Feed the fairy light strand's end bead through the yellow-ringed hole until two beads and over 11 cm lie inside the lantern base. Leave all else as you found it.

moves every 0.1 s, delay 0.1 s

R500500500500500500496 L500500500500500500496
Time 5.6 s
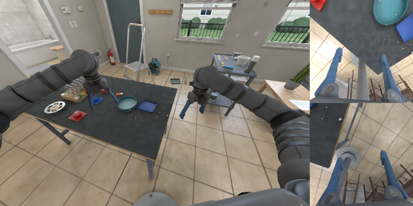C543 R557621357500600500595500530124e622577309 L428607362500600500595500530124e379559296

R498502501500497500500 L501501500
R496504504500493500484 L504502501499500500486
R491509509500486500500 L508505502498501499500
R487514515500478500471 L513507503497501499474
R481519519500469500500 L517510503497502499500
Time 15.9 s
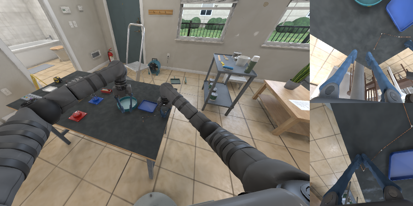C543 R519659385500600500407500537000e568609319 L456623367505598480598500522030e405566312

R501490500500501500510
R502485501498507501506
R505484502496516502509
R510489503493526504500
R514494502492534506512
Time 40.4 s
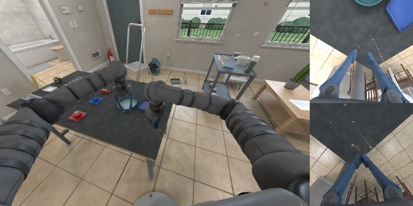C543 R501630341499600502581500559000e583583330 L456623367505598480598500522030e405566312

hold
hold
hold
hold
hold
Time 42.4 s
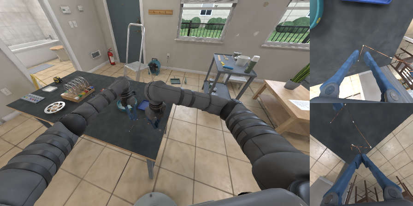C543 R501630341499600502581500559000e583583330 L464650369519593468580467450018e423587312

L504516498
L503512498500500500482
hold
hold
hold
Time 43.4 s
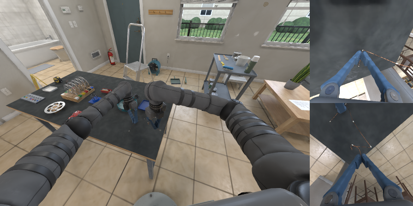C543 R502630341499600501580500560000e584583330 L465655369517594470577469445000e422589311

R512511497497491498500 L497481503509513503500
R513512497497490497500 L496480504509514504500
R513511497497490497500 L496480504509513504500
R513511497498491497500 L496482503509512503500
R510509498498492498500 L497486502507510502500
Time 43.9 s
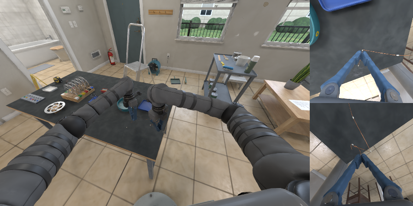C543 R507635339503600497571500571000e586587327 L464647370507598481567481428000e417587310

R507507498499495498500 L498489502505507501500
R504504499499497499500 L499494501503504501500e498502499
hold
L500500500
hold
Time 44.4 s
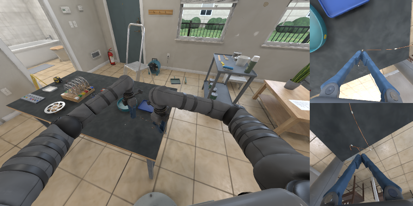C543 R510637339505600495566500575000e587588327 L463643371504599487561487422000e415588310

hold
L500500500
hold
hold
hold
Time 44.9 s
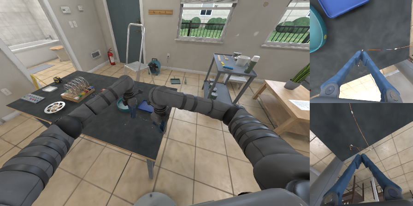C543 R510637339505600495566500575000e587588327 L463643371504599487561487422000e415588310

hold
hold
hold
hold
hold
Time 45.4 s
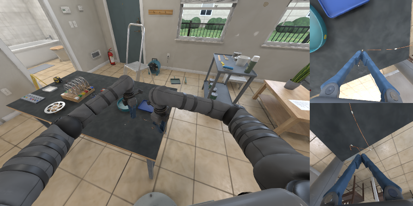C543 R510637339505600495566500575000e587588327 L463643371504599487561487422000e415588310

hold
hold
hold
hold
hold
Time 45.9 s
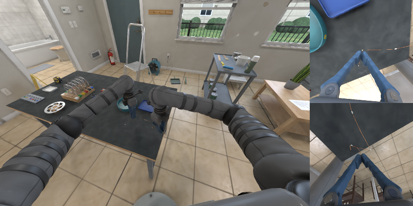C543 R510637339505600495566500575000e587588327 L463643371504599487561487422000e415588310

hold
hold
hold
hold
hold
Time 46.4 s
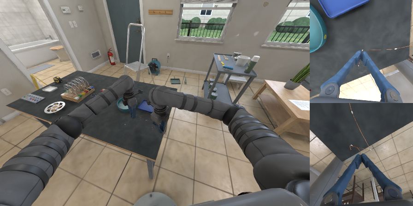C543 R510637339505600495566500575000e587588327 L463643371504599487561487422000e415588310

hold
hold
hold
hold
hold
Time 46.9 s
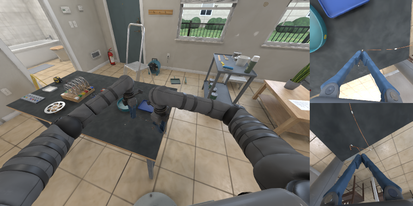C543 R510637339505600495566500575000e587588327 L463643371504599487561487422000e415588310

hold
hold
hold
hold
hold
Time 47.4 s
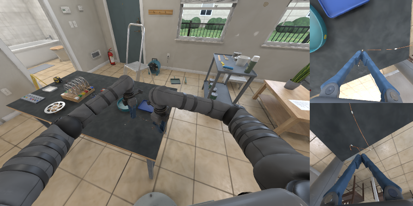C543 R510637339505600495566500575000e587588327 L463643371504599487561487422000e415588310

hold
hold
hold
hold
hold
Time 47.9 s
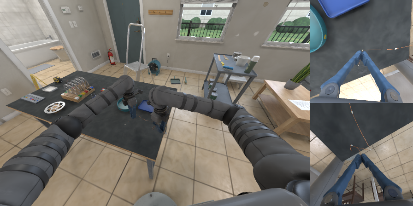C543 R510637339505600495566500575000e587588327 L463643371504599487561487422000e415588310

hold
hold
hold
hold
hold
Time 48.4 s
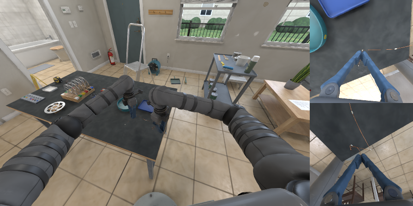C543 R510637339505600495566500575000e587588327 L463643371504599487561487422000e415588310

hold
hold
hold
hold
hold
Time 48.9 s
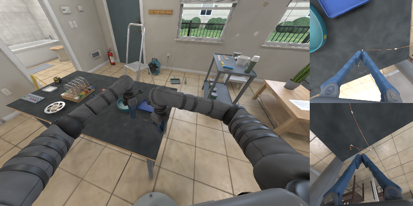C543 R510637339505600495566500575000e587588327 L463643371504599487561487422000e415588310

hold
hold
hold
hold
hold
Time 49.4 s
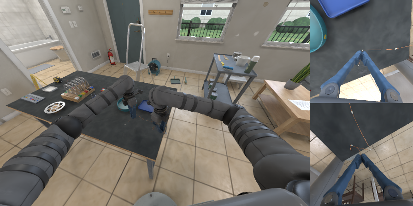C543 R510637339505600495566500575000e587588327 L463643371504599487561487422000e415588310

hold
hold
hold
hold
hold
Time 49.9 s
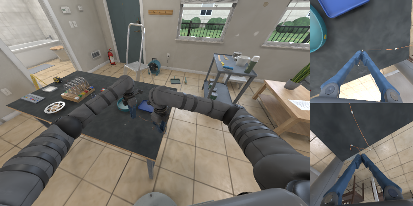C543 R510637339505600495566500575000e587588327 L463643371504599487561487422000e415588310

hold
hold
hold
hold
hold
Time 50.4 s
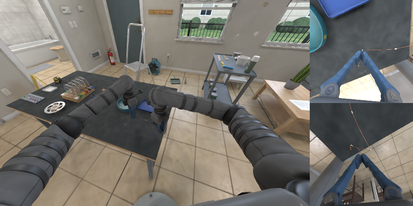C543 R510637339505600495566500575000e587588327 L463643371504599487561487422000e415588310

hold
hold
hold
hold
hold
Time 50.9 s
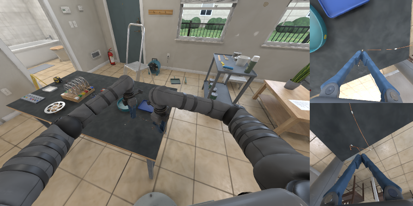C543 R510637339505600495566500575000e587588327 L463643371504599487561487422000e415588310

hold
hold
hold
hold
hold
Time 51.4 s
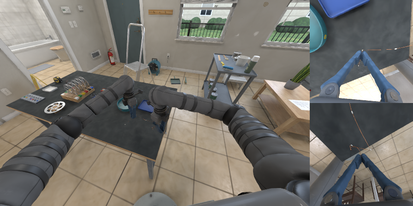C543 R510637339505600495566500575000e587588327 L463643371504599487561487422000e415588310

hold
hold
hold
hold
hold
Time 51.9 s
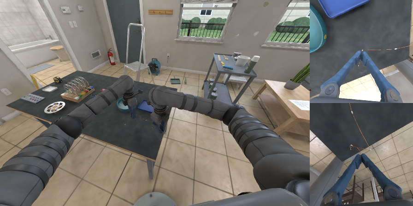C543 R510637339505600495566500575000e587588327 L463643371504599487561487422000e415588310

hold
hold
hold
hold
hold
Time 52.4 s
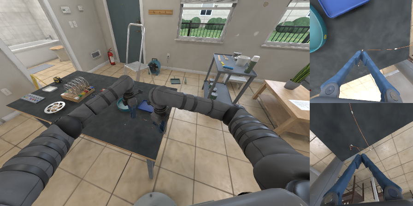C543 R510637339505600495566500575000e587588327 L463643371504599487561487422000e415588310

hold
hold
hold
hold
hold
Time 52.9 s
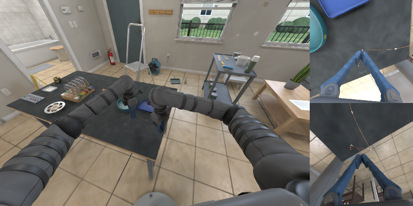C543 R510637339505600495566500575000e587588327 L463643371504599487561487422000e415588310

hold
hold
hold
hold
hold
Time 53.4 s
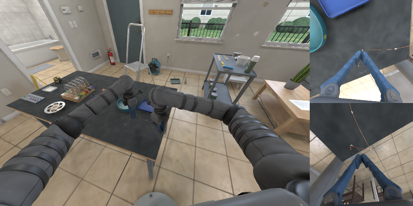C543 R510637339505600495566500575000e587588327 L463643371504599487561487422000e415588310

hold
hold
hold
hold
hold
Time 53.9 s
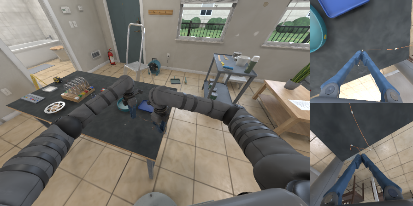C543 R510637339505600495566500575000e587588327 L463643371504599487561487422000e415588310

hold
hold
hold
hold
hold
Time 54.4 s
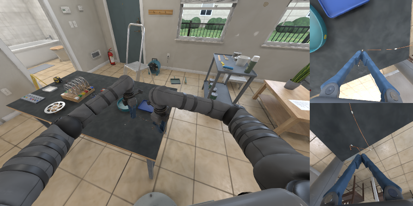C543 R510637339505600495566500575000e587588327 L463643371504599487561487422000e415588310

hold
hold
hold
hold
hold
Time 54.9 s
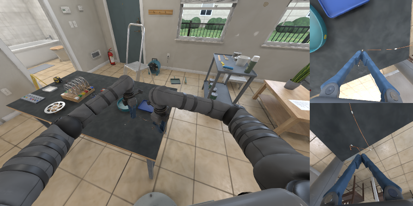C543 R510637339505600495566500575000e587588327 L463643371504599487561487422000e415588310

hold
hold
hold
hold
hold
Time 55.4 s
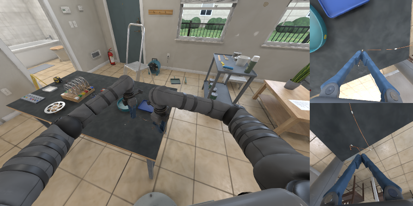C543 R510637339505600495566500575000e587588327 L463643371504599487561487422000e415588310

hold
hold
hold
hold
hold
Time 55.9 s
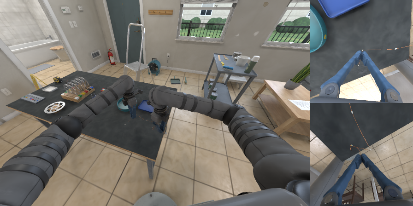C543 R510637339505600495566500575000e587588327 L463643371504599487561487422000e415588310

hold
hold
hold
hold
hold
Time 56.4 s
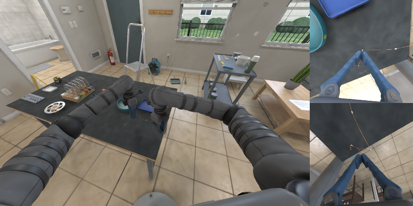C543 R510637339505600495566500575000e587588327 L463643371504599487561487422000e415588310

hold
hold
hold
hold
hold
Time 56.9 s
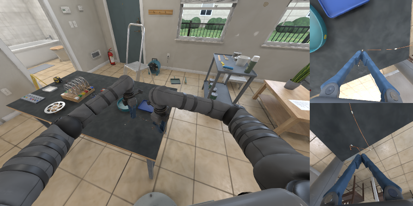C543 R510637339505600495566500575000e587588327 L463643371504599487561487422000e415588310

hold
hold
hold
hold
hold
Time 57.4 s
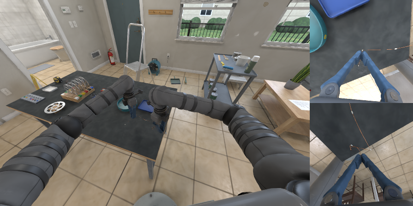C543 R510637339505600495566500575000e587588327 L463643371504599487561487422000e415588310

hold
hold
hold
hold
hold
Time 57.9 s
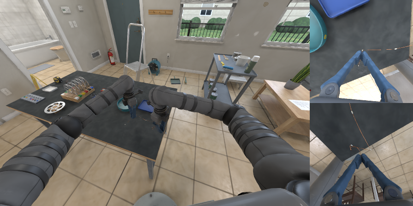C543 R510637339505600495566500575000e587588327 L463643371504599487561487422000e415588310

hold
hold
hold
hold
hold
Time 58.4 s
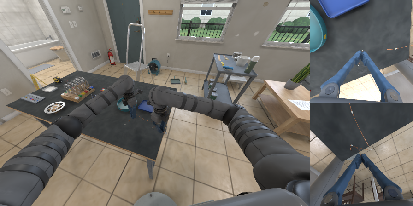C543 R510637339505600495566500575000e587588327 L463643371504599487561487422000e415588310

hold
hold
hold
hold
hold
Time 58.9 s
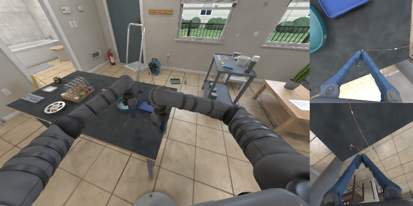C543 R510637339505600495566500575000e587588327 L463643371504599487561487422000e415588310

hold
hold
hold
hold
hold
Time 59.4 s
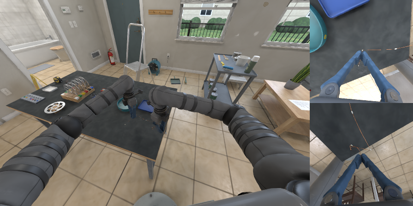C543 R510637339505600495566500575000e587588327 L463643371504599487561487422000e415588310

hold
hold
hold
hold
hold
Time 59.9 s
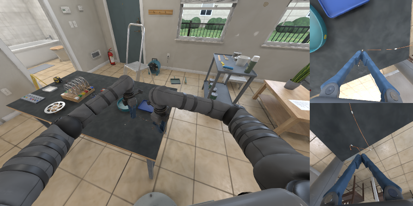C543 R510637339505600495566500575000e587588327 L463643371504599487561487422000e415588310

hold
hold
hold
hold
hold
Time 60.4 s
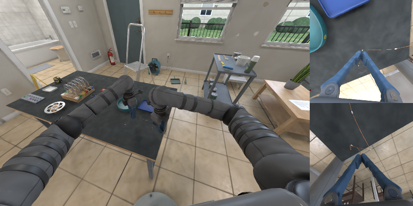C543 R510637339505600495566500575000e587588327 L463643371504599487561487422000e415588310

hold
hold
hold
hold
hold
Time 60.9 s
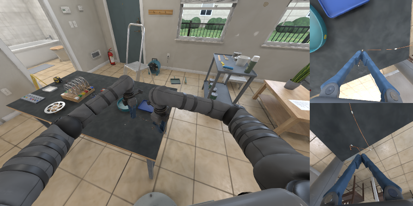C543 R510637339505600495566500575000e587588327 L463643371504599487561487422000e415588310

hold
hold
hold
hold
hold
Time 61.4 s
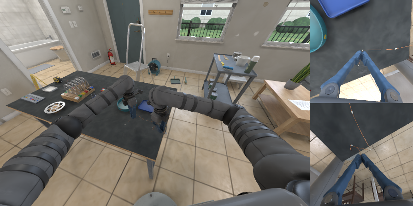C543 R510637339505600495566500575000e587588327 L463643371504599487561487422000e415588310

hold
hold
hold
hold
hold
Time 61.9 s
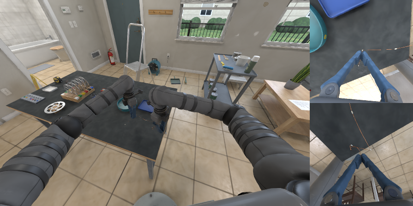C543 R510637339505600495566500575000e587588327 L463643371504599487561487422000e415588310

hold
hold
hold
hold
hold
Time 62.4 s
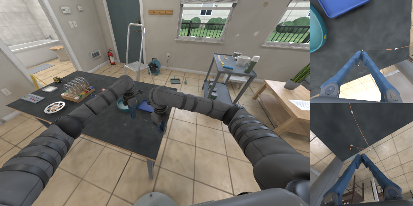C543 R510637339505600495566500575000e587588327 L463643371504599487561487422000e415588310

hold
hold
hold
R501501502500499500500 L499497501502503498500
R501503504500498500500 L498493501505506496500
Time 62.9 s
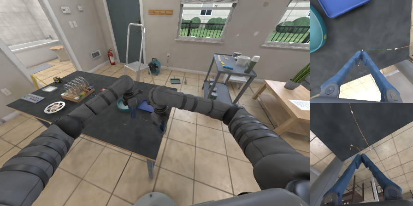C543 R510637339505600495566500575000e587588327 L463643371504599487561487422000e415588310

R503506508501495500500 L497486502509512493500
R503509511501493501500 L496480503512517490500
R505511514501492501500 L495475505514521487500
R505512515501491501500e500518492 L495474504514522485500
R504512517502491502500 L495476504513524484500
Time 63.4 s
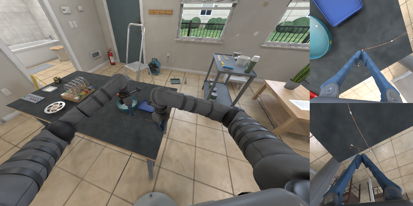C543 R511641343504600496559500580000e588592325 L462636372516599500541493409000e405592304

R503511518502491503500 L495480503510526484500
R501509521503491504500 L495485503506530485500
R500508523503491505500 L495489503503532485500
R500507523504491505500 L495492503500534487500e512495509
R501506523503490505500 L494494502499534490500e518489514
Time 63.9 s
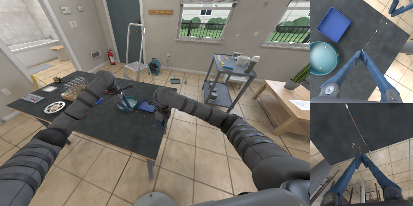C543 R512645352499600499548501588000e587600321 L459629374539592499498499400000e402594302

R501505520503489503500 L495498501500534496500
R502504518502488502500e494511495 L495503500501534501500
R502502516501487501500e493508497 L496507500503533505500
R504502515500487500500e493505499 L496509500504533508500
R505501514500488498500e493501501 L496511500507532510500e518489510
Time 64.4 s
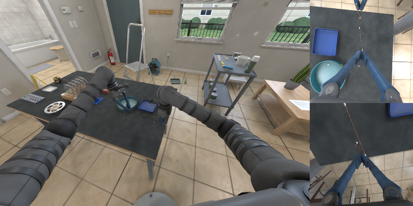C543 R513647360495600501531500595000e585605319 L457629374536591479449500414000e413587309

R504501512500490498500 L495513500510530512500e511496505
R503500510500494497500 L496517500513527514500
R503499508500498496500 L497520501516524514500
R503498506500501495500 L498522501519522514500
R502498505499503495500 L498523502521521513500
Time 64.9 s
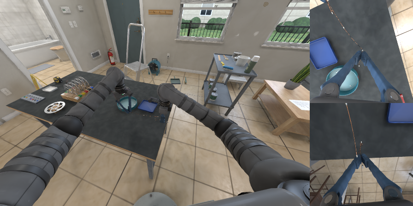C543 R514647365499600500521500598000e582603321 L456636374510598486418500443000e415591308

R501498505499503496500 L499523502522518512500
R499498504499502497500 L500524502521516510500
R497498503500501498500 L500524502520513509500
R496497502 L500524503519511508500
R496498503500500499500 L500524505518509507500
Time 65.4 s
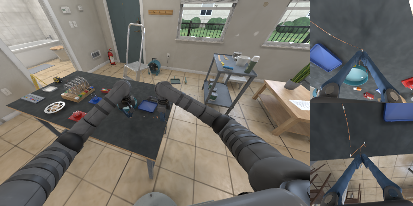C543 R514646366504600499524500597000e579600323 L455646375494598517406500465000e413608298

R495498504 L500522506516507505500
R494499506 L500519509512506503500
R494499507500501499500 L498515510509504502500
R495500507 L498511510
R497500506 L499507507503501501500
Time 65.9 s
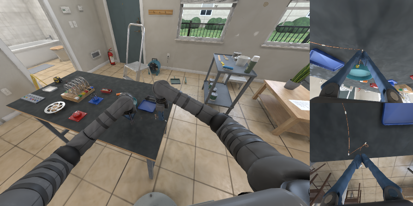C543 R512645369506600499525500597000e576599325 L455655378490593536403499474000e410614292

hold
L500501502
hold
hold
L500500500
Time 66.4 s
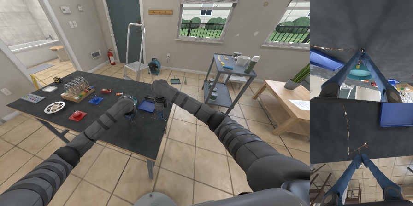C543 R511645370506600499525500597000e575598325 L455656380489592538403499475000e410614292

hold
hold
hold
hold
hold
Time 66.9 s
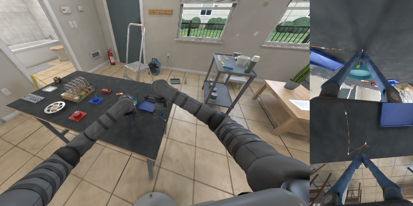C543 R511645370506600499525500597000e575598325 L455656380489592538403499475000e410614292

hold
hold
hold
hold
hold
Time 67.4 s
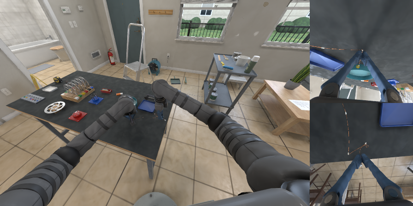C543 R511645370506600499525500597000e575598325 L455656380489592538403499475000e410614292

hold
hold
hold
hold
hold
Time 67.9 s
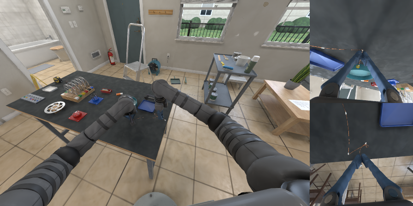C543 R511645370506600499525500597000e575598325 L455656380489592538403499475000e410614292

hold
hold
hold
hold
hold
